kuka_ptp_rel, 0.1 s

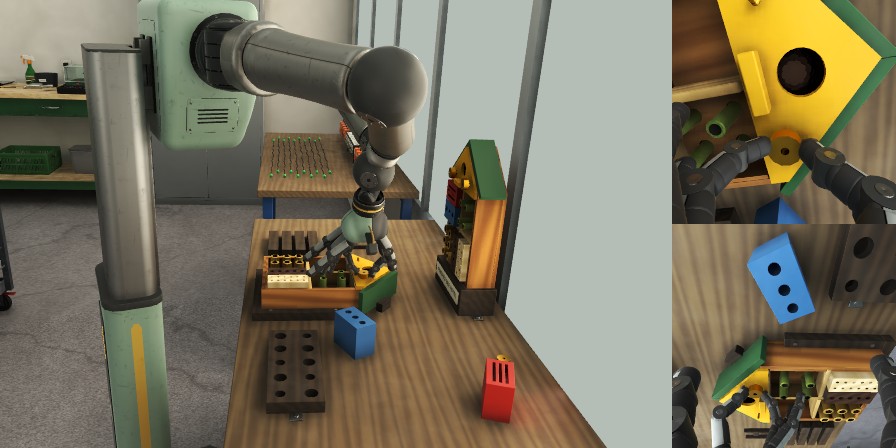R joints 92 79 -123 138 -51 -15 -28, 313 -251 182, 7 30 -95, -97 23 0, 126, tips 0 -75 145, 23 103 129, 0 74 147, -23 103 129. L joints 84 -12 -121 80 -62 2 -32, 411 -103 96, -4 3 -100, 81 -58 -5, 19, tips 0 20 144, 23 -77 146, 0 -16 146, -23 -78 145. Torso joints 902. Base. Camera -209 -1212 659, 41 85 -33, 90 -43 4

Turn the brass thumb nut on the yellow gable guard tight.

R: GRIP(125.9)
L: PTP_REL {A1 0.38, A2 -0.28, A3 -0.52, A4 0.12, A5 0.43, A6 0.32, A7 -2.54}
L: GRIP(3.5)
